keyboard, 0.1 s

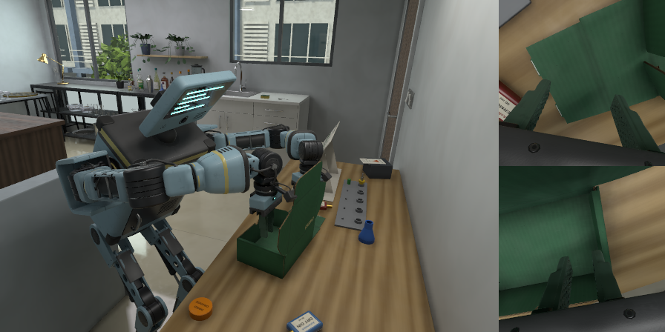R 61 496 782, 5 100 -4, -51 -1 -86, 25. L 221 542 1048, -1 100 -3, -91 -3 -41, 71. Base. Camera 614, 1 35 94, 100 -2 0

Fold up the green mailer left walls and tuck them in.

R> f4 w3 i1 j1 L> d4 f8 w9 q8 j1
